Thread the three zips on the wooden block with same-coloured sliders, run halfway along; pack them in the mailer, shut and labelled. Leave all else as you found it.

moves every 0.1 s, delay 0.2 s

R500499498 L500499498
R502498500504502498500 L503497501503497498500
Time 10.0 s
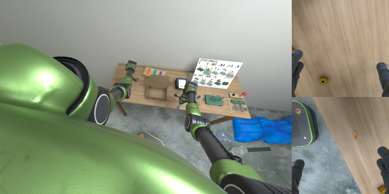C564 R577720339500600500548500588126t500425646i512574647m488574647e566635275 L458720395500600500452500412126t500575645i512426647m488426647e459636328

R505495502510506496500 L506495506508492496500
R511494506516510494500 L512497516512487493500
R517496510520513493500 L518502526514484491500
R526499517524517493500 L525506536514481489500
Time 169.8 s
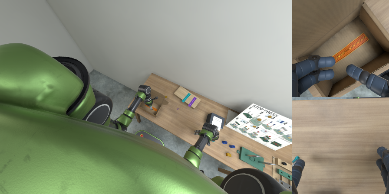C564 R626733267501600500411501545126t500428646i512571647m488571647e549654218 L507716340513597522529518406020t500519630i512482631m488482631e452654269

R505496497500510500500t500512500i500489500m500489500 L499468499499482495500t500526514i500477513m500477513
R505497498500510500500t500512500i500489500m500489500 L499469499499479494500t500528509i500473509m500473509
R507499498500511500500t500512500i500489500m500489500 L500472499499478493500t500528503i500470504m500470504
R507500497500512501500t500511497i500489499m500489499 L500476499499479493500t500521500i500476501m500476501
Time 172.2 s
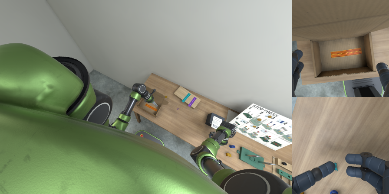C564 R644735260500600500497500600016t500483630i512516631m488516631e573651235 L507697340515595527573508432126t500575645i512426647m488426647e448653260

R512500496500516500500
R511500497501515500500
R510501497500513500500
R510501498500512500500
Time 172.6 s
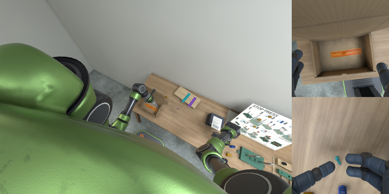C564 R648735259500600500516500599016t500483630i512516631m488516631e580648237 L507697340515595527573508432126t500575645i512426647m488426647e448653260

R509501498500512500500
R508501498500512500500
R507502498500511500500
R505504498500510500500
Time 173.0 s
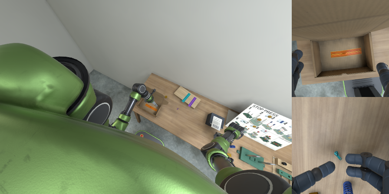C564 R651736259500600500530500595016t500483630i512516631m488516631e586646239 L507697340515595527573508432126t500575645i512426647m488426647e448653260

R505504499500509500500
R504504499500509500500
hold
hold
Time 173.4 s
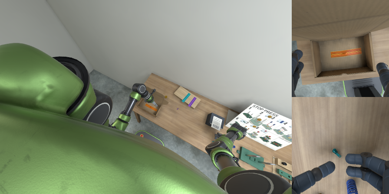C564 R654738258500600500542500591016t500483630i512516631m488516631e591643240 L507697340515595527573508432126t500575645i512426647m488426647e447653260

hold
hold
R500507498
R500514497
R500517497
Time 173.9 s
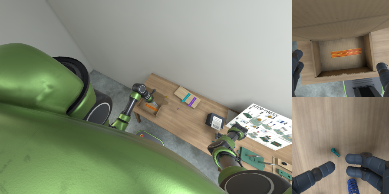C564 R654738258500600500545500589016t500483630i512516631m488516631e594642241 L507697340515595527573508432126t500575645i512426647m488426647e447653260

R499515499
R499510500
R499507500
hold
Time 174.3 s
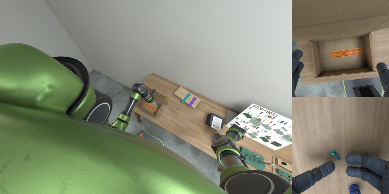C564 R655743258500600500545500589016t500483630i512516631m488516631e598639243 L507697340515595527573508432126t500575645i512426647m488426647e447653260

hold
hold
hold
Rt500503501i500496500m500496500
